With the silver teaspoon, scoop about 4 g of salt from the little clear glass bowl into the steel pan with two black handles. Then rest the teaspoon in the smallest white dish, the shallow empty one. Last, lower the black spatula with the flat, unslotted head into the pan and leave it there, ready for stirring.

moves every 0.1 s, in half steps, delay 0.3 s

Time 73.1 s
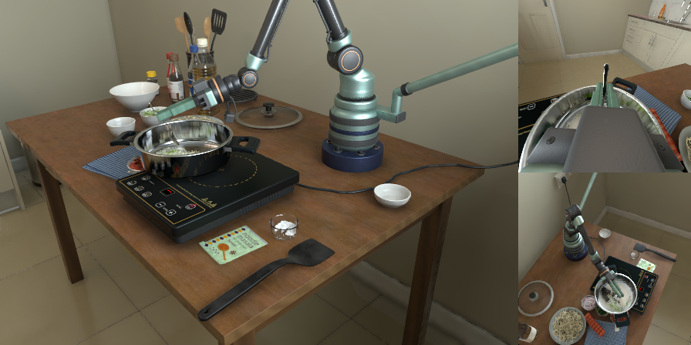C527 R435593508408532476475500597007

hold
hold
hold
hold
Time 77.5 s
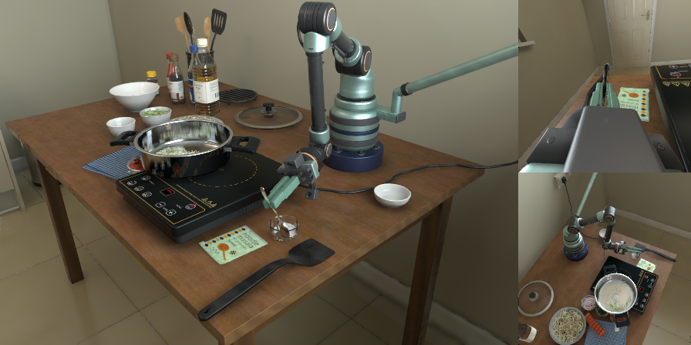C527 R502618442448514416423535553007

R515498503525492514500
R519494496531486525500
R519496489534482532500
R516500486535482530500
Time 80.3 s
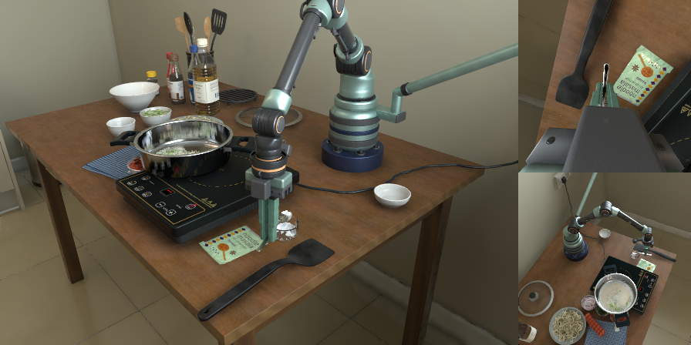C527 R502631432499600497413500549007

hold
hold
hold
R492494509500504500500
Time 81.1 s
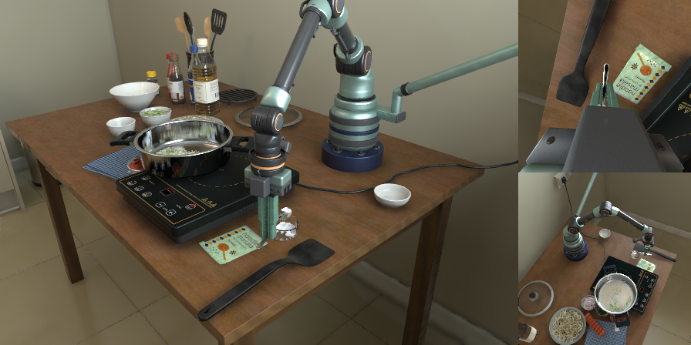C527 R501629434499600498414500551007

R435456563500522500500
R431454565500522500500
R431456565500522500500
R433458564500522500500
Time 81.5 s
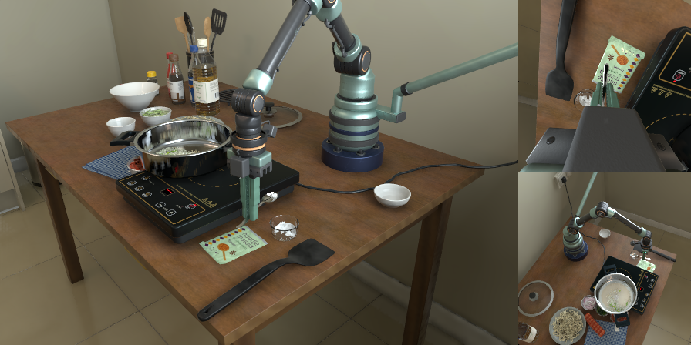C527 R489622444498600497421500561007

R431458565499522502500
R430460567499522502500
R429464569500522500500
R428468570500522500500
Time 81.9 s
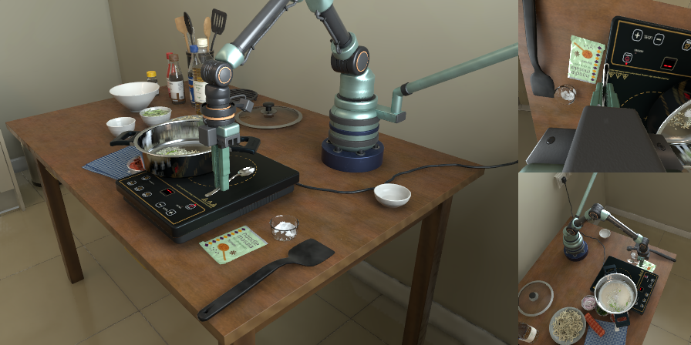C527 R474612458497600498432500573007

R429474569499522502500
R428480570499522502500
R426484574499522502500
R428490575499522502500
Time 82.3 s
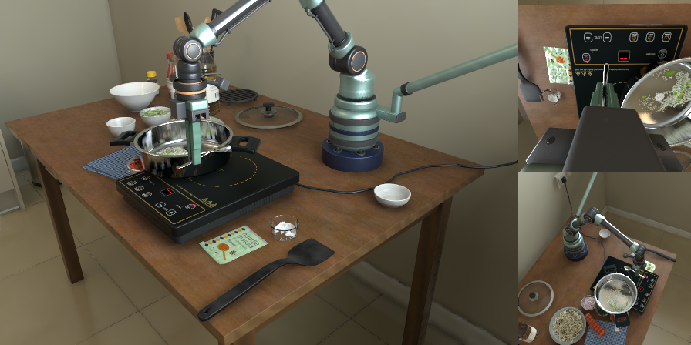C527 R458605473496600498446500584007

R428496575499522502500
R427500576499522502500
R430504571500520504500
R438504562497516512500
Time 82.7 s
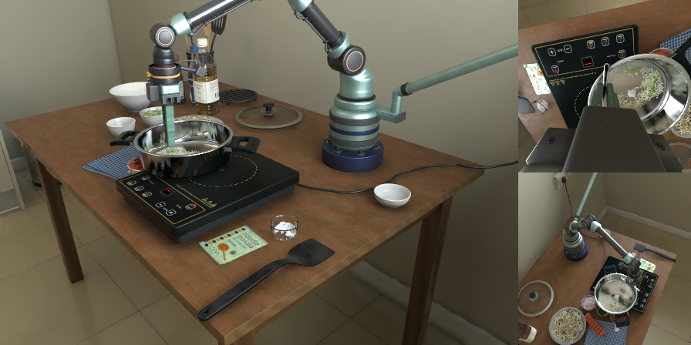C527 R442602489495600498461500592007

R451502549493512522500
R470496528493506533500
R487492508490502541500
R499488502488500547500
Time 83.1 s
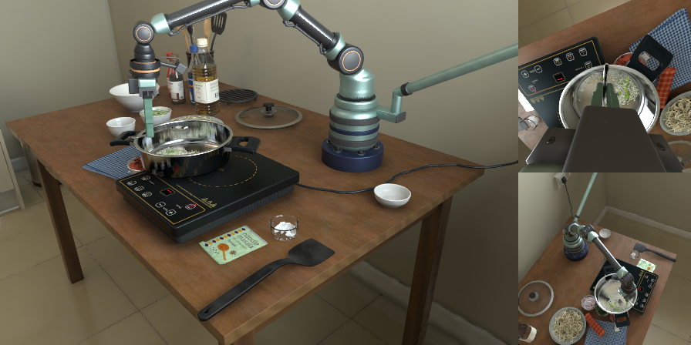C527 R428602504489599497474500596007

R506484502488500552500
R511482502487500556500
R515482503487500553500
R519482503487500553500
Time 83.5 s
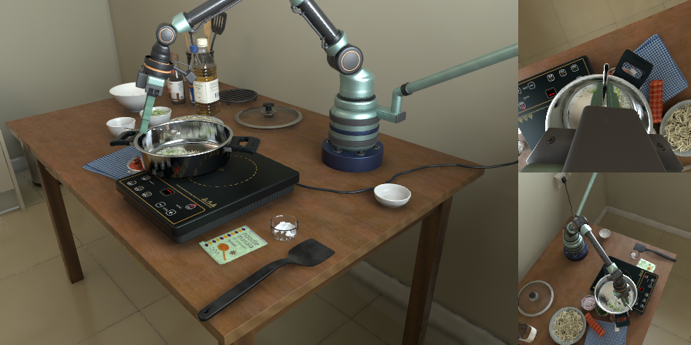C527 R426600506457590489475500597007

R523482505487500556500
R524484506488500552500
R524484506488500547500
R521488504490500537500
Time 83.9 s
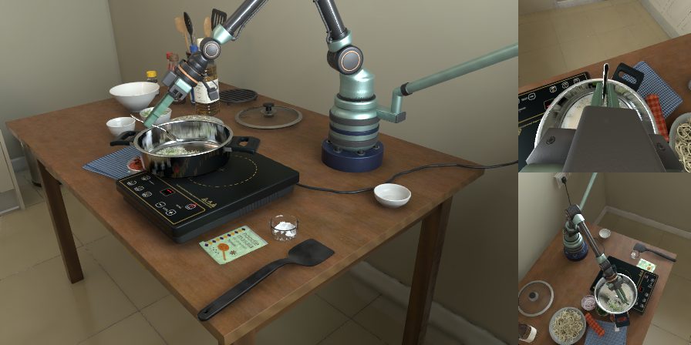C527 R429596507425563481475500597007

R515490503494500524500
R506494502496500514500
R502498501
hold
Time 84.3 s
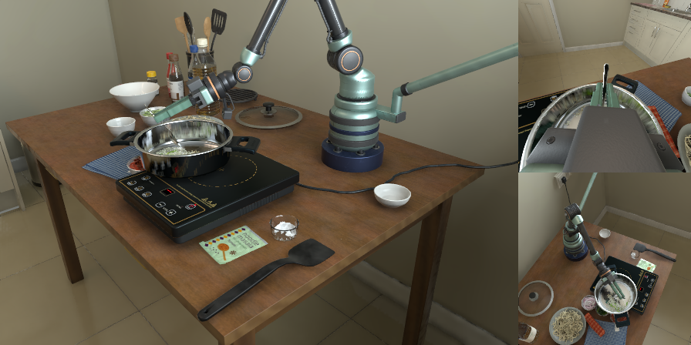C527 R435594508409535477475500597007

hold
hold
hold
hold
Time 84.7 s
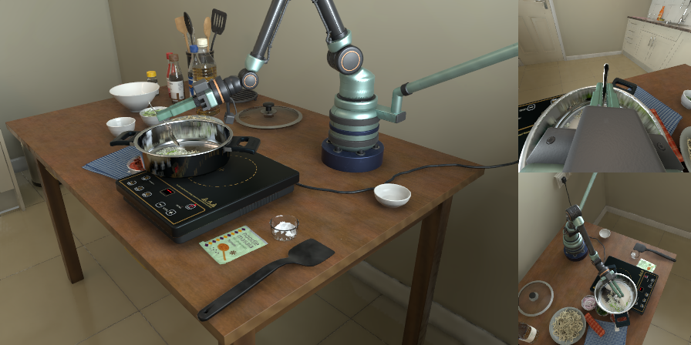C527 R435593508408531476475500597007

hold
hold
hold
hold
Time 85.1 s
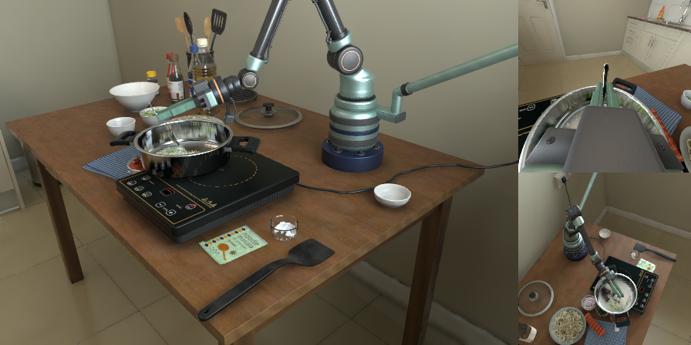C527 R435593508408531476475500597007

hold
hold
R509492487500496500500
R520482470500492500500
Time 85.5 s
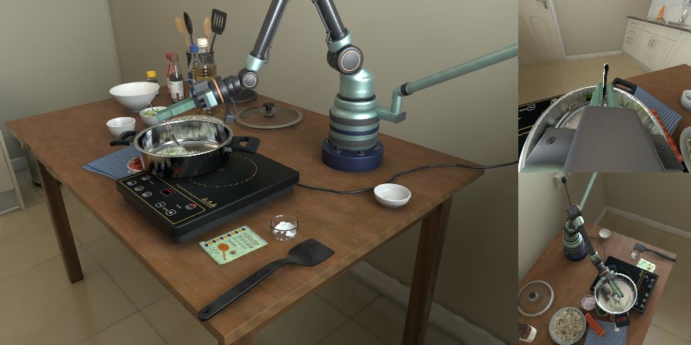C527 R435593508408531476475500597007

R534470448497488501500
R548460426497482501500
R562460409497476501500
R569464397496474500500
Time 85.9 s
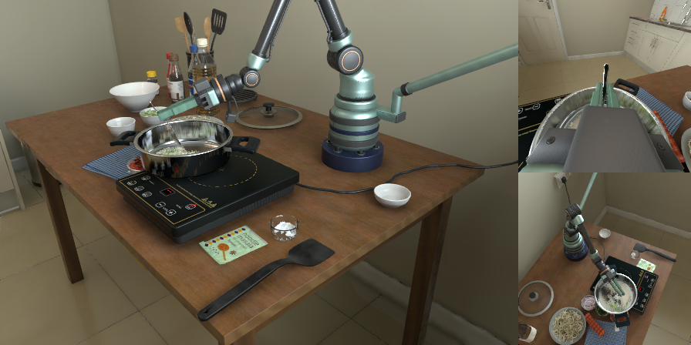C527 R438590504409531473472500596007

R573478390496472500500
R578496386496468502500
R581514386498468503500
R582530391498468503500
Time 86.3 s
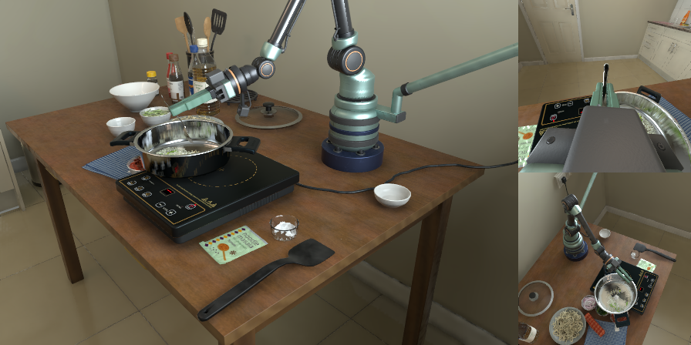C527 R451582485415530457456503590007

R585544398497470505500
R590552406497470505500
R595556416497470505500
R600558427497470505500
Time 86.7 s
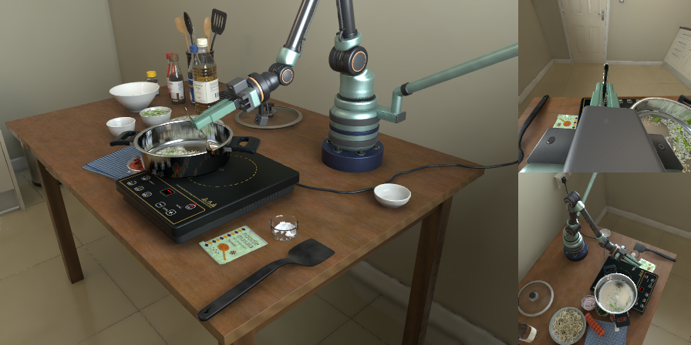C527 R469586462426527439437503577007

R608556436497470505500
R610554445498470506500
R594552461500476504500
R572550473499482502500
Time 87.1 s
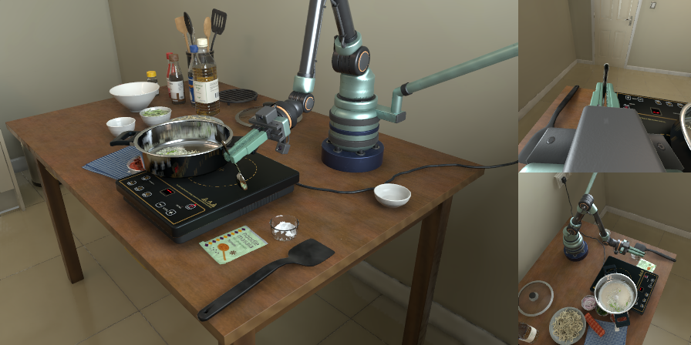C527 R489598446440522423422502562007

R542552482500488500500
R518552488
R504542493
R501528498
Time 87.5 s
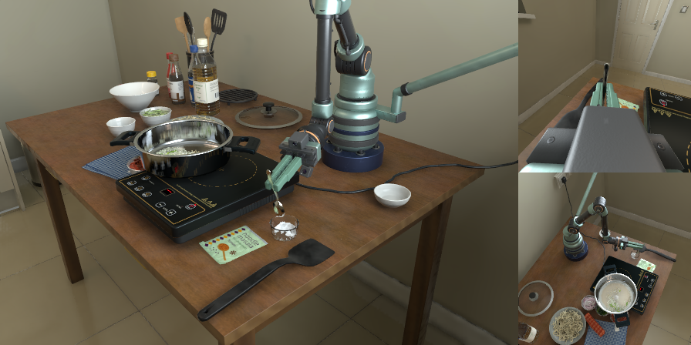C527 R507609439452520414413500549007

R500514500
hold
hold
hold
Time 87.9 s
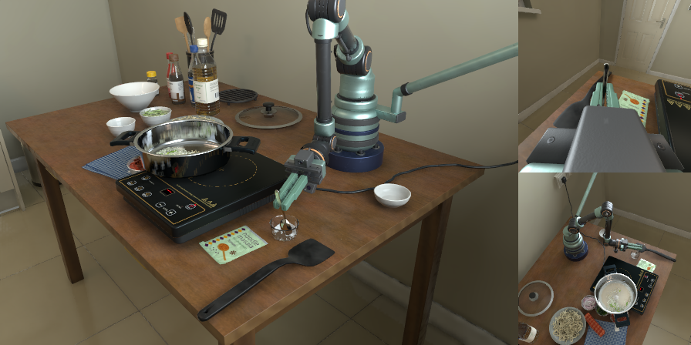C527 R508617437454520414412500547007

hold
R498504496508500495500
R495506492517500492500
R496510495521500490500
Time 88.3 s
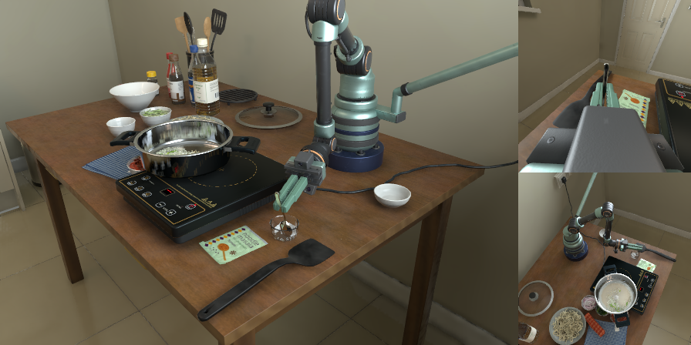C527 R508617437454520414412500547007

R498508499518500490500
R503506509512500493500
R508502517
R506502516504500498500
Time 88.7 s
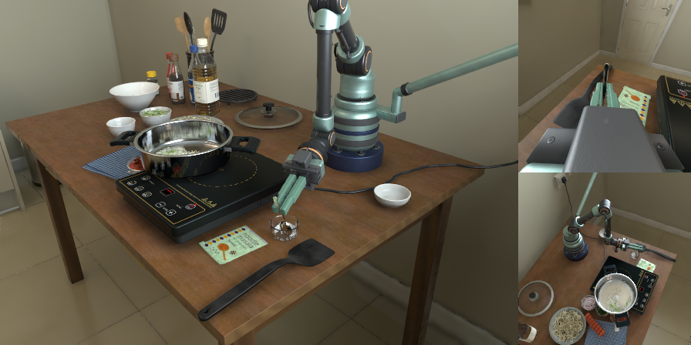C527 R507619436455533417412500547007

R502504511508500495500
R498510499515500491500
R493514488523500486500
R491516485527500484500
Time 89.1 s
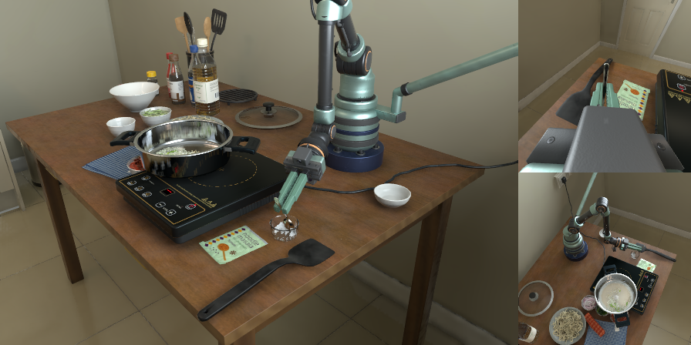C527 R508620439456539419412500548007

R489518483529500485500
R490518486530500484500
R493520488530500484500
R492522490531500482500
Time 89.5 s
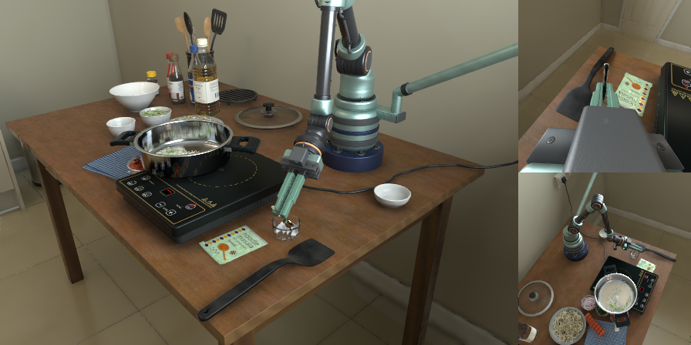C527 R507623437461557428412500548007

R494522491531500482500
R494518494531500482500
R496514495533500483500
R498512496533500483500
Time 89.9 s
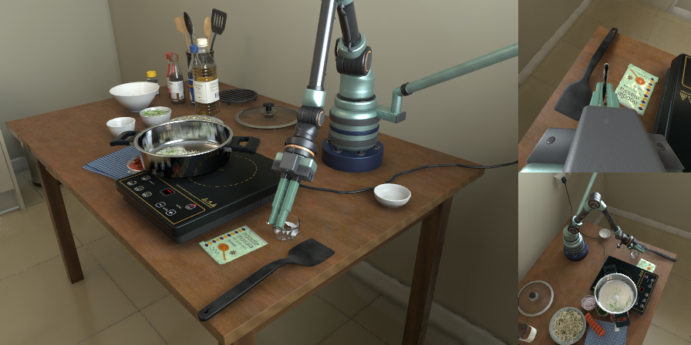C527 R505627434469576443412500548007

R498512496531500482500
R498512496531500482500
R498512499531500482500
R498512499531500482500
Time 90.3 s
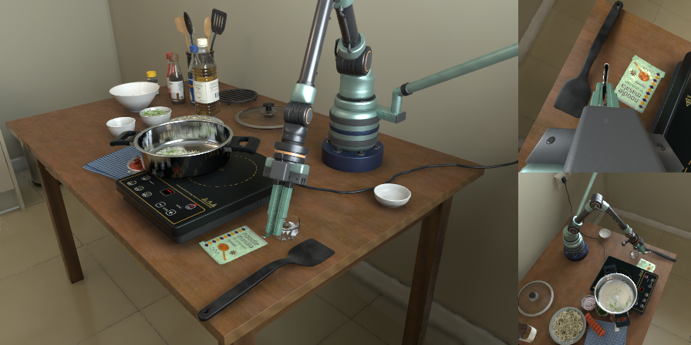C527 R504630433480591464412500548007

R500508500530500484500
R502496501523500486500
R502486501514500493500
R502488501508500495500
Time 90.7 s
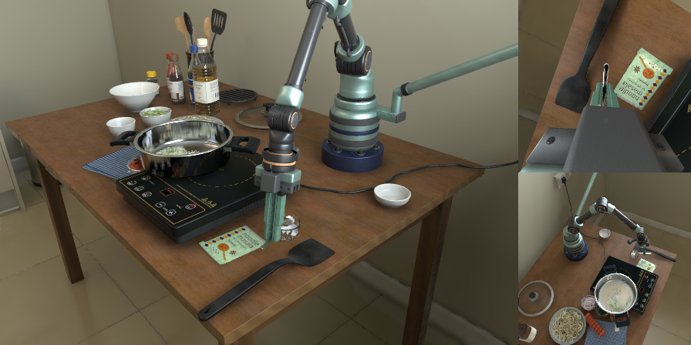C527 R504633432493599487412500548007

hold
hold
hold
hold
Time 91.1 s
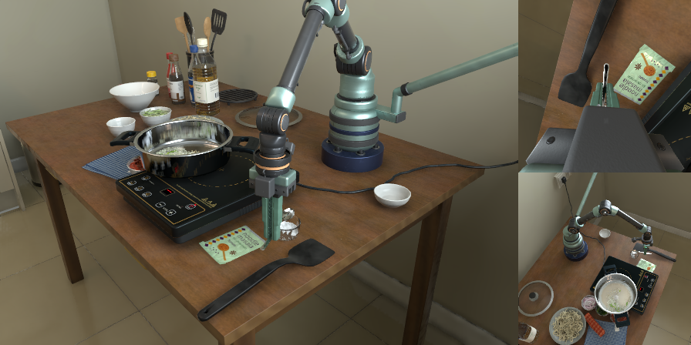C527 R504631432498600497412500548007

hold
hold
R498494499492500505500
R497486498481500511500
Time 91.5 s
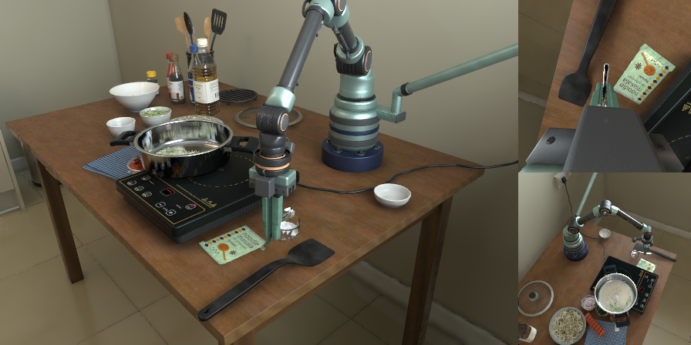C527 R504631432498600497412500548007

R494478498469502518500
R494474498461502523500
R496470500458500525500
R497468501455500526500
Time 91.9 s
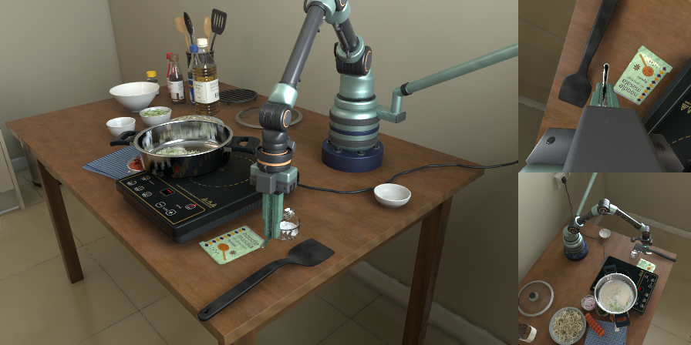C527 R503629432493599486412500548007

R501470503455500526500
R503470507454500527500
R505468508454500527500
R505470508455500526500
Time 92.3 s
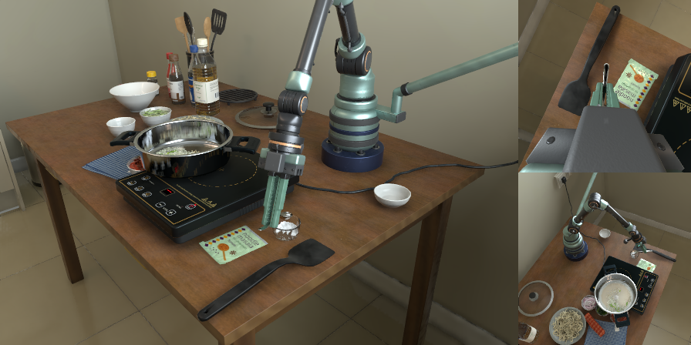C527 R503622432475586455413500549007

R507476512455500526500
R510482518455500526500
R513484520455500526500
R513486520455500526500
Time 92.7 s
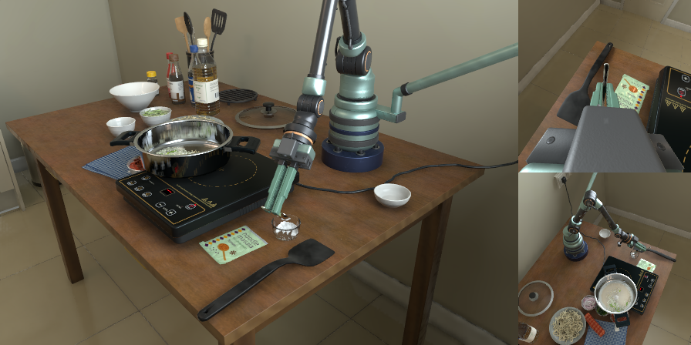C527 R504616434461559430413500549007

R512494518461498527500
R513504513470496528500
R510512507481498519500
R505516503492498509500
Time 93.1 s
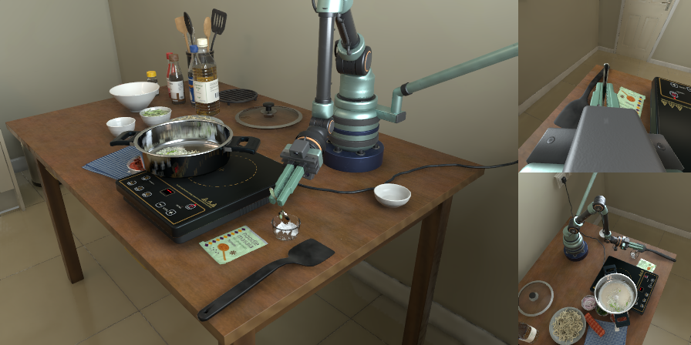C527 R507614439453525415413500549007

R502510501498500503500
R500504500
hold
hold
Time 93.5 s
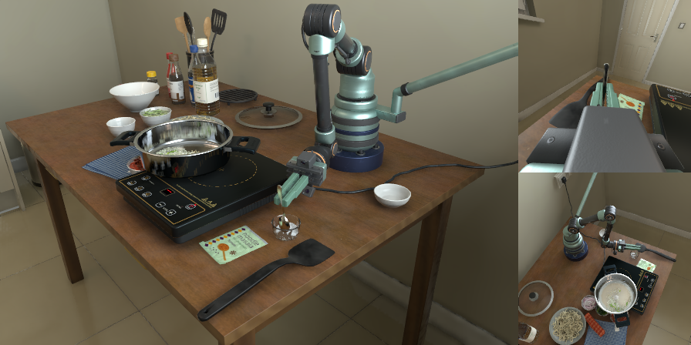C527 R508616441452509413412495548007

hold
hold
R495500492501500503500
R493500486503500507500
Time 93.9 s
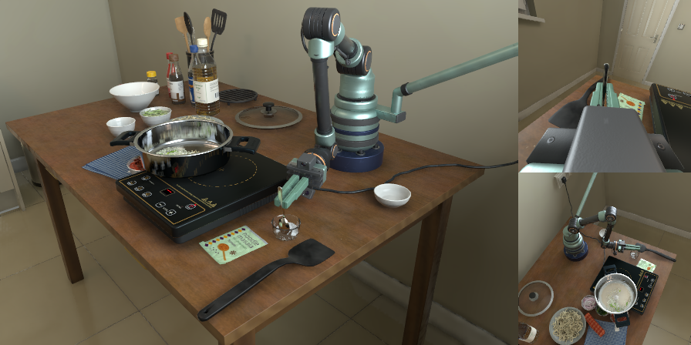C527 R508617441452509413412495548007

R495502485507498512500
R500502488511496517500
R508504495514496523500
R515508503518494528500
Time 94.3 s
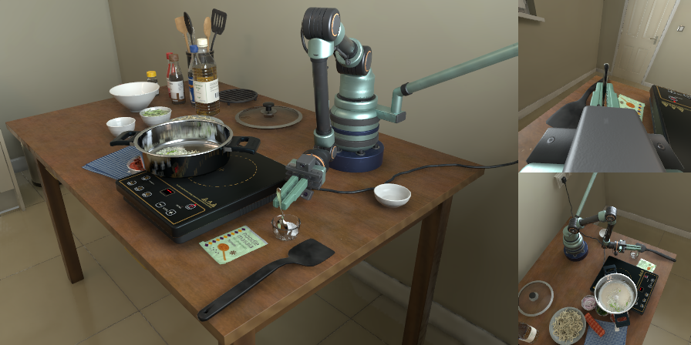C527 R507617439452509413412491547007

R518508509520494520500
R516508513517496506500
R505502515508502484500
R493500515500510464500
